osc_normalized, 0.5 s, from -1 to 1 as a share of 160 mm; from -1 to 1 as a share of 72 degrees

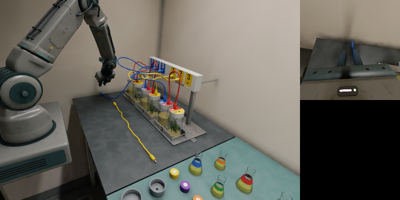R 434 418 103, -7 61 -79, 97 22 7, 21. Base. Camera 166 -609 495, 48 76 -43, 86 -51 6

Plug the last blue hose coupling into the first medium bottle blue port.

[0.058, -0.016, -0.060, 0.003, 0.009, -0.015, 0.62, 0.000, 0.000, 0.000]
